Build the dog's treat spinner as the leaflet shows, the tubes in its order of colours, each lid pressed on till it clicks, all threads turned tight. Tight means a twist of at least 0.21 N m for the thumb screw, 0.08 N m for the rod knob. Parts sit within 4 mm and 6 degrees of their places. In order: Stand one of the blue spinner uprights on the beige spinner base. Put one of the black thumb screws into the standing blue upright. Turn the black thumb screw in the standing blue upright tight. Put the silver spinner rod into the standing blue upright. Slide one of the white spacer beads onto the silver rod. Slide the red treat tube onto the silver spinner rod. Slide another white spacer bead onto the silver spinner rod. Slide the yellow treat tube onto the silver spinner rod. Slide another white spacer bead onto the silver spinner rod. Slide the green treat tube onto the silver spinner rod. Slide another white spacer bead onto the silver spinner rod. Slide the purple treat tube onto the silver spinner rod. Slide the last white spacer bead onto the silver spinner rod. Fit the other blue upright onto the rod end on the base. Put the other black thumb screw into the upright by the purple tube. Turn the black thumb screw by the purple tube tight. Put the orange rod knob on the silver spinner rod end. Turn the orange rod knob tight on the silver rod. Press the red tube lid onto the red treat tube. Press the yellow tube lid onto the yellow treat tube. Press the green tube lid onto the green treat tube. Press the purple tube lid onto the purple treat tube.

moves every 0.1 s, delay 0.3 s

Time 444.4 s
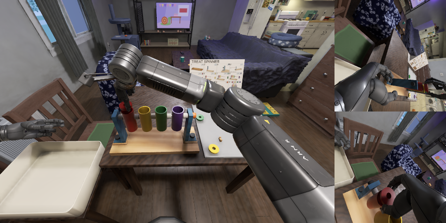C542 R458577349499600500448500585044t515517624i524577625m506576625r490543556l478542551e546551310 L384594336600500501500443418034t515478624i523428626m506428625r490460566l479461559e368578243 E500536

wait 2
R501505499t504540487i498477495m499482495
R501510499501500501500t504542485i498476494m499481494e503501500
R501513499t504543485i497475494e504499500
R502511499e505497500
R501510499t504539487i497477494m500483495e501498500
R501508499t504532491i498482496m501487497r500501499e501497500
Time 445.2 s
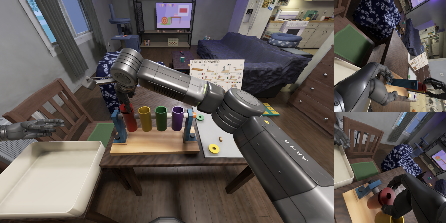C542 R458580349499600500448499585044t515517624i525577625m505575625r490543556l478542551e547552311 L384594336600500501500443418034t515478624i523428626m506428625r490460566l479461559e368578244 E500536

R501508499t503525494i499485497m501490498e500497500
R501510499t504529492i498483496m501489497e500498500
R501511499t504533491i498481496m500486496e500500500
R501508499t505538488i497479495m500484495
R501503499t505542486i498478495m499481494e498495500
